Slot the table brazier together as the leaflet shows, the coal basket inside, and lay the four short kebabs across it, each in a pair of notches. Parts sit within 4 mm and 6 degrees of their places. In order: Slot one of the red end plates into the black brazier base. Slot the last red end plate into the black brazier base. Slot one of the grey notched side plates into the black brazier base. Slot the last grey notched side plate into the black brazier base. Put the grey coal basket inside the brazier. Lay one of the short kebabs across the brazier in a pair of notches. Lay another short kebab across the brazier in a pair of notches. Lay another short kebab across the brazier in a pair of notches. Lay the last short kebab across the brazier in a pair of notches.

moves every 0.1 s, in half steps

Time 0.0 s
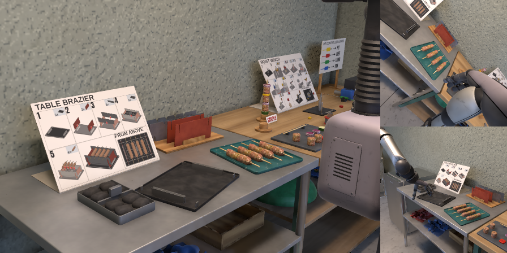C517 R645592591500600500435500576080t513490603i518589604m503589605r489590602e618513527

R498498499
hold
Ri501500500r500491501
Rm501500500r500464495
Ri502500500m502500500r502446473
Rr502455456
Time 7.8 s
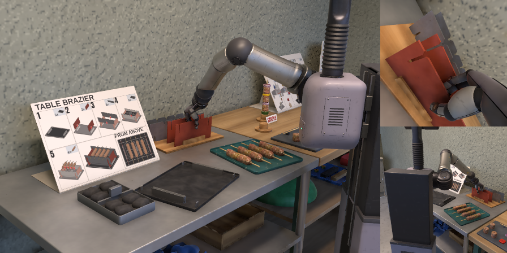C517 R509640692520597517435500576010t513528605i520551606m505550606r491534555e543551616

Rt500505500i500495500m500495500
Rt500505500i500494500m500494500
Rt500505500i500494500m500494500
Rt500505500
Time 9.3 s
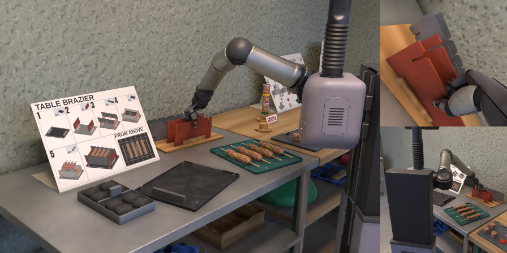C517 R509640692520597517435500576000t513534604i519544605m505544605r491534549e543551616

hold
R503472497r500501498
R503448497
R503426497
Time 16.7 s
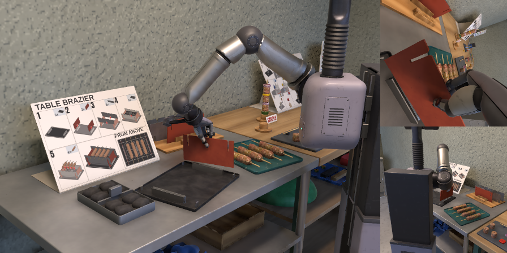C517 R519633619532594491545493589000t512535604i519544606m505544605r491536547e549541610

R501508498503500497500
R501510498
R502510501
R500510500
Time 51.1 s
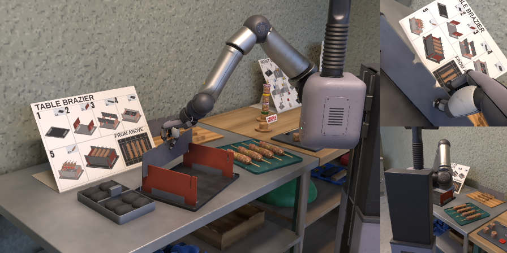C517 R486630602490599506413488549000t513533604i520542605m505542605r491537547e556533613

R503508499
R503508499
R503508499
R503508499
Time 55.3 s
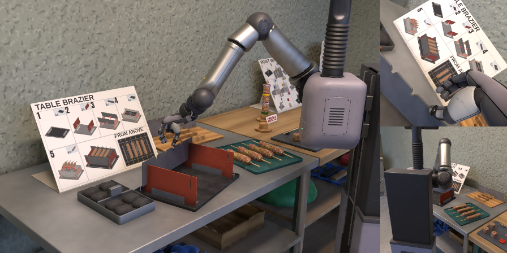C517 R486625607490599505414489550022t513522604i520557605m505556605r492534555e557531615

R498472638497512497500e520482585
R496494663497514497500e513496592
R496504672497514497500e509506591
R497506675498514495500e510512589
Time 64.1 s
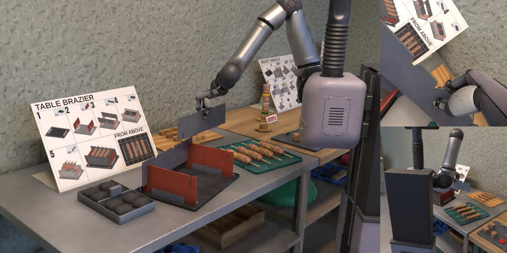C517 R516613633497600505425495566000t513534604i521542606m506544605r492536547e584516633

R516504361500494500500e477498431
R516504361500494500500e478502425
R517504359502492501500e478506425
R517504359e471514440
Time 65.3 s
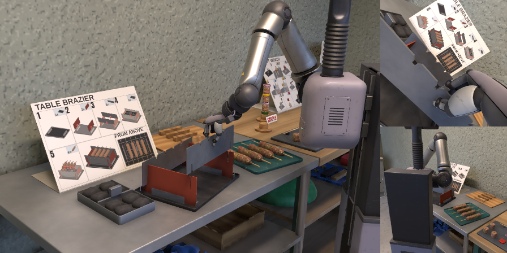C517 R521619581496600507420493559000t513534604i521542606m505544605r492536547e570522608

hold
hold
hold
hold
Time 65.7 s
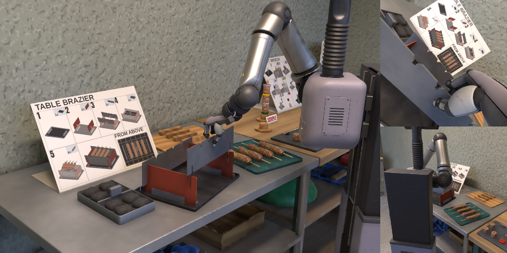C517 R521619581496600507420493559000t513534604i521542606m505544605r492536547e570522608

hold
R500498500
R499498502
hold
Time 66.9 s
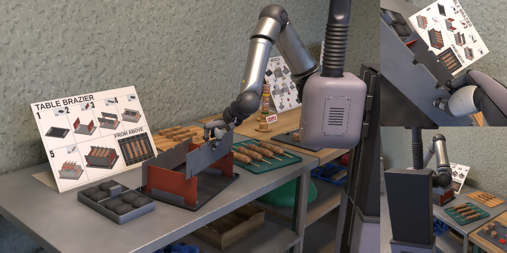C517 R521622581493599510420488559000t513534604i521542606m505544605r492536547e567524606

R503524499e482516490
R501514498t507531482m498483489
hold
hold
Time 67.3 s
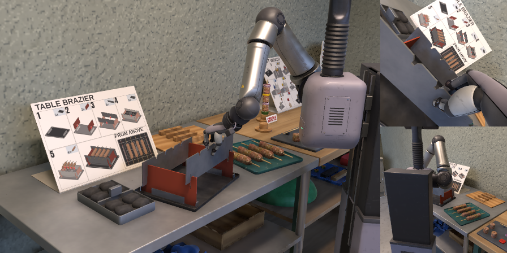C517 R521626581493599510420488559000t513534604i521542606m506544605r492536547e564526604

hold
R502496501
R502500501502498501500
R504504502502496501500
R503508499
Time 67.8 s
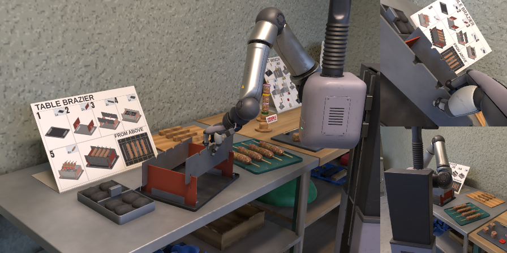C517 R521627581493599510420488558000t513534604i521542606m506544605r492536547e564526604

R503508499
R503510499e490510498
R503508499e487512505
R503506499e489510506
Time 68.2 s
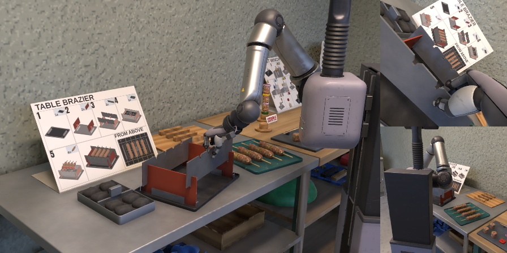C517 R521629581492599511419488557000t513534604i521542606m506544605r492536547e563528603

R501500498499500502500e494506504
hold
hold
hold
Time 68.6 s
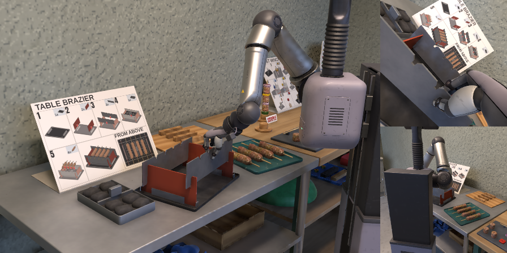C517 R521629581492599510419487557000t513534604i521542606m506544605r492536547e562529604

R502496501
R502500501
R502504501
R503508499
R503510499
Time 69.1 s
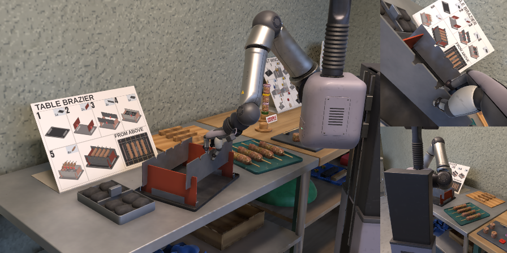C517 R521631581492599510419487557000t513534604i521542606m506544605r492536547e562529603

R501510498e488512497
R501510498e483514504
R500508500e481516509
R502510501e482516512
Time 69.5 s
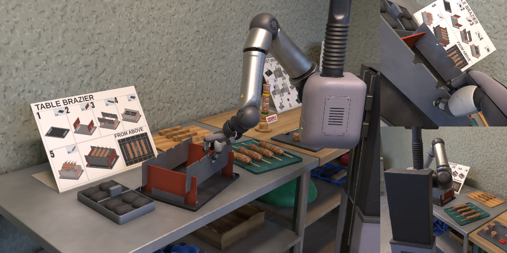C517 R521633581492599511419487557000t513534604i521542606m506544605r492536547e559531603

R503508499e486514507
R503510499
R503508499
R503510499
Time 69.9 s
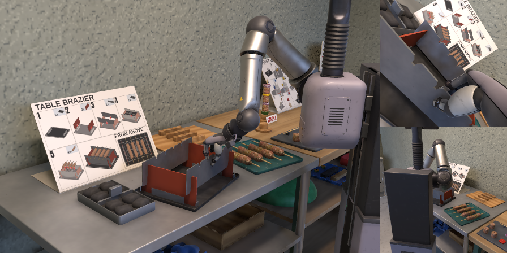C517 R521635581492599510419487557000t513534604i521542606m506544605r492536547e557533604

R503510499e489512500
R503510499e485516504
R500510500e483518510
R502510501e482518512
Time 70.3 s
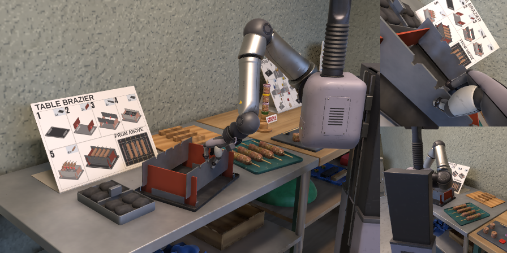C517 R521638581492599510419487557000t513534604i521542606m506544605r492536547e555535604

Re488514508
R503504499501500498500
R500496500500500500500
hold
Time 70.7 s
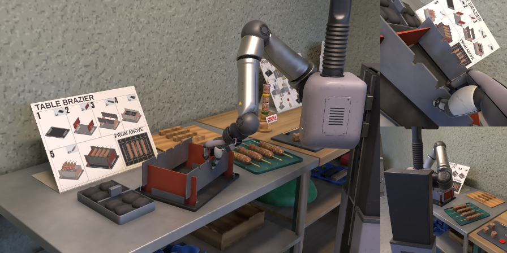C517 R521638581492599511419487557000t513534604i521542606m506544605r492536547e554537606

hold
hold
hold
hold
R503500499t505524488i495486493m498487491
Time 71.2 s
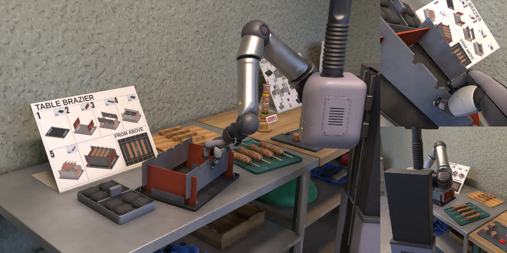C517 R521638581492599510419487557000t513534604i521542606m506544605r492536547e554536606

R503500499503500499500t502509497i498495498m499495497
Rt500499500i500501500m500501500
Rt500498500i500502500m500502500
Rt500497500i500503500m500503500
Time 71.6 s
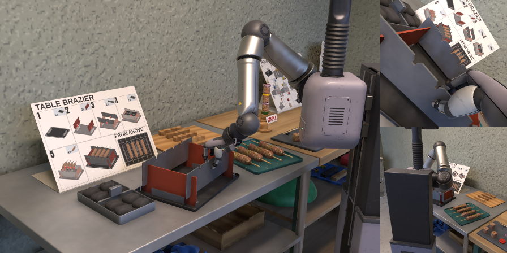C517 R521638581492599511419487557001t513531604i521545606m506546605r492536547e554536605

Rt500496500i500504500m500504500
Rt500489500i500514500m500511500r500499504
Rt500492500i500511500m500509500
Ri499508499r500499504
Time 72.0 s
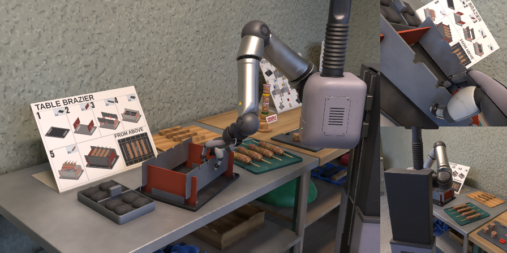C517 R521638581492599511419487557018t513524604i521555606m506554605r492535550e554537605

R500498500r500499504
Ri499500500r500499504
Rr500499504
hold
hold
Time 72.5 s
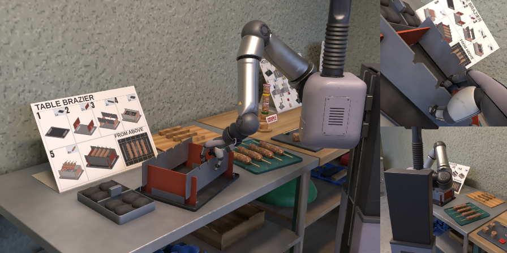C517 R521638581492599511419487557022t513522604i520557605m506556605r492534555e554536605

R501474498
R498448499t499499500i500501500m500502500
R484424497498496499500
R462420497496492498500
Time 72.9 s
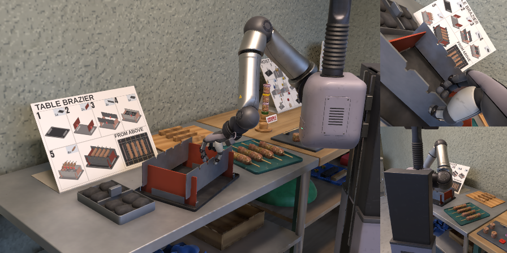C517 R520631581492599511419487557023t513522604i520557606m506558605r492534555e557533608

R423444493495486496500t500499500i500501500
R386476493494482493500e475522537
R358506492492478492500e453548530
R345520491492476492500e444564524
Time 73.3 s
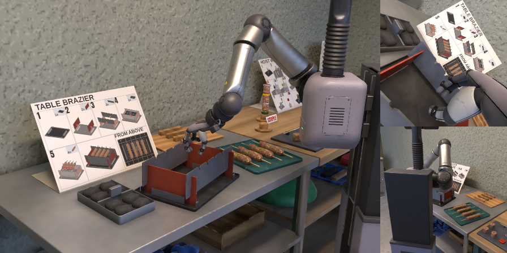C517 R505625580495600507414492550024t513521604i520558606m506558605r492534555e555534615

R341524491492474494500e441576516
R345524491492474494500e443584511
R359522490493476497500e448586504
R378520491493480497500
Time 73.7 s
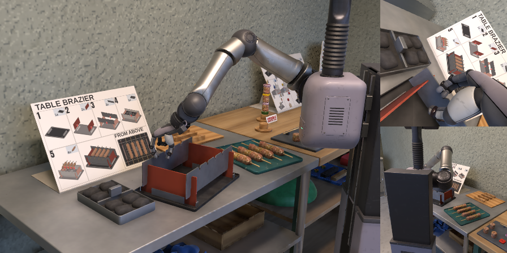C517 R482629578498600503408498539025t513521604i520558606m506558605r492534555e545546617

R409516494494484498500
R436516497
R465508496498494499500
hold
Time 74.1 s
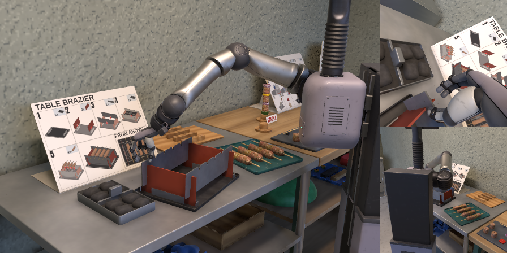C517 R467631577501600500405501531028t512517605i520558606m506558605r492534555e541556616

R496500498499498502500t501504500
Rt501506500
Rt501507500
Rt501508499
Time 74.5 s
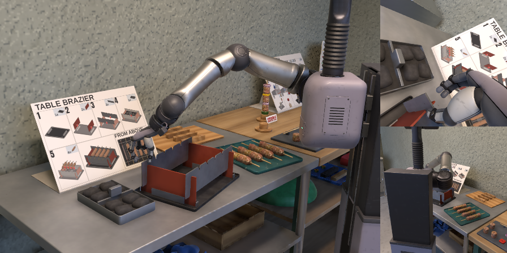C517 R466631577500600500404500530029t512516605i520558606m506558605r492534555e541556616

Rt501509499 B500503498
Rt501509498 B501510494
Rt501510498 B502521487
Rt501511498 B504533480
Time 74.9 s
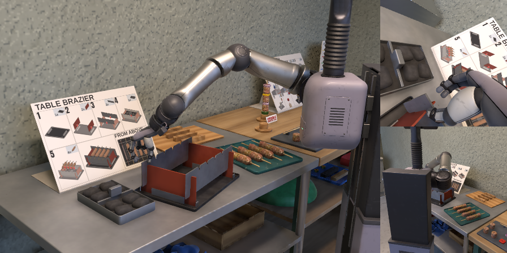C517 R466631577500600499405500531029t512517605i520558606m506558605r492534555e541556613

B505543474
Rt502512498 B506551469
B507558465
Rt502512498 B507563462
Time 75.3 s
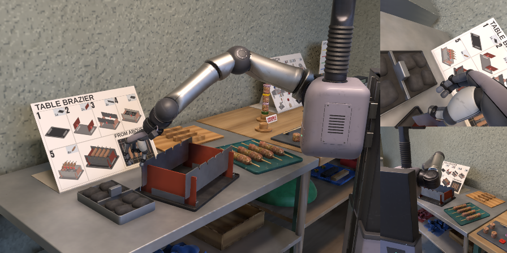C517 R461631569500600499408500540021t513524604i520558606m506558605r492534555e540556600

Rt500501500 B508566460
Rt499494501 B508567460
B508566460
Rt499494501 B507562462
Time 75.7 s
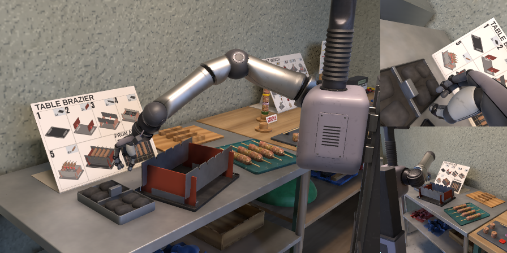C517 R455632560500600500414500551022t513524604i520558606m506558605r492534555e537556581

B507557465
B506550469
B505542474
B503532481
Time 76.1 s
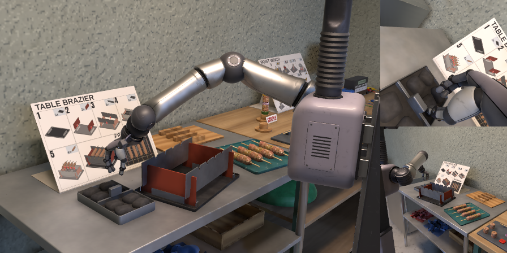C517 R449632554500600500419500559024t513521605i520558606m506558605r492534555e533556568

B502521487
B501510494
hold
hold
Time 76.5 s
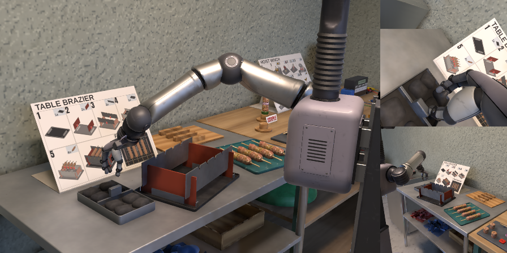C517 R447632553500600500420500560024t513521605i520558606m506558605r492534555e531556564

hold
hold
hold
R501498498
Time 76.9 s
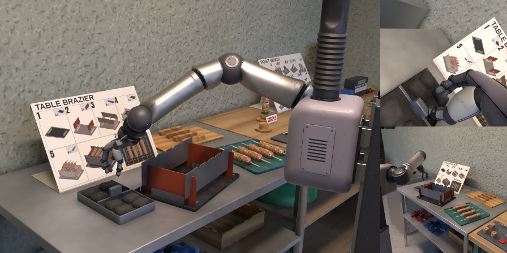C517 R447632553500600500420500560024t513521605i520558606m506558605r492534555e531556564

hold
hold
hold
R502512496
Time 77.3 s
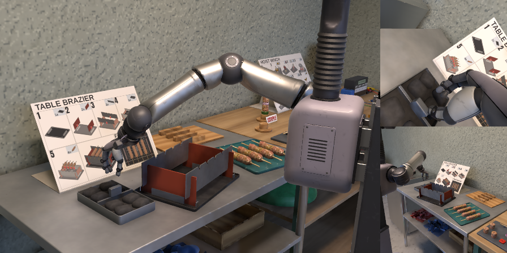C517 R447632553500600500420500560024t513521605i520558606m506558605r492534555e531556564

R503524497
R503530497
R503526499
R501516498
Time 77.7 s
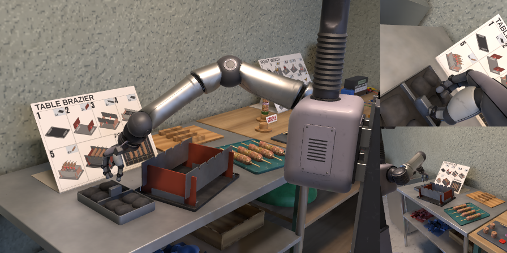C517 R448636553500600500420500560024t513521605i520558606m506558605r492534555e530558563

hold
hold
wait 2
Rt500497501i500505501m500502501r500500501
Rt500487502i500515502m499510502r500498511
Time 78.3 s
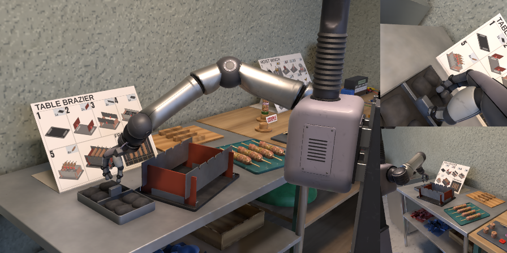C517 R448637553500600500420500560028t512519605i520560606m506559606r492534556e530559563

Rt500477500i499525500m499520501r499510535
Rt500473498i498525498m498522501r498537545
Rt500480497m498522498r498552536
Ri499508497r499544515
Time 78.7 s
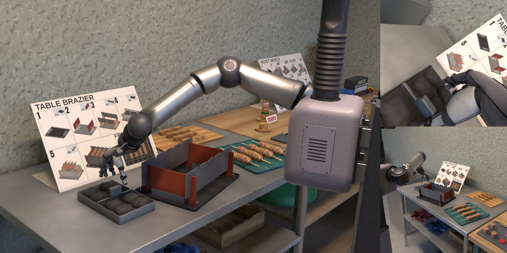C517 R448637553500600500420500560080t512492604i518587605m504584606r490571604e530559563

Rr500524502
Rr500512498
Rm500501500r500507498
Rt500510501i500495500m500493500r500497498
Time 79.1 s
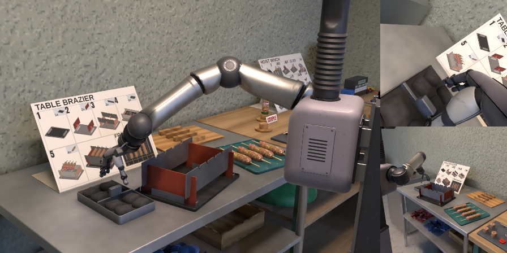C517 R448637553500600500420500560080t512490603i518586605m503589605r490588603e530559563

Rt500515501i500490500m500487500r500490499
Rt500514501r500488500
Rt500511500m500488500r500488500
Rt500511500i500494499m500488500r500488500
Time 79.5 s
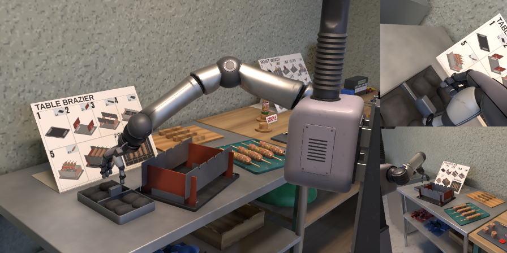C517 R448637553500600500420500560058t512505605i518575606m503576605r490576602e530559563

Rt500512500i500490500m500488500r500488500
Rt500511500i500489500m500488500r500488500
Rt500509500i500489500m500490500r500490500
Rt500503500i500495500m500495500r500495500
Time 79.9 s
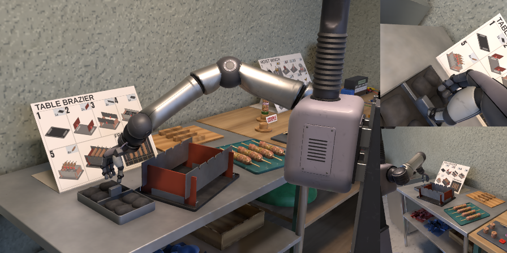C517 R448637553500600500420500560032t512518605i518564606m503561605r490562602e530559563

Rt500503500i500494500m500497500r500496500
Rt501506498i500496499m500498499
Rt500501500i500497500m500499500
R501504498
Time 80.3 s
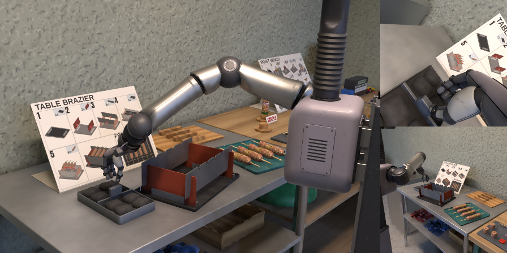C517 R448637553500600500420500560023t513522604i518558605m503558605r490558602e530559563

R502518496503500499500
R502534496
R502546496
R503548499
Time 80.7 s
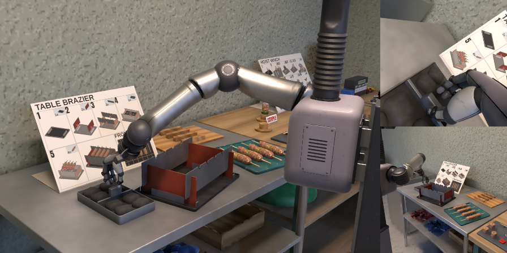C517 R448642553500600501420500560025t513520605i518558606m503558605r490558602e529561562

R501540498
R503530499t500506500i500494500m500495500r500495500
R501518498
R503510499t500506500i500494500m500495500r500495500
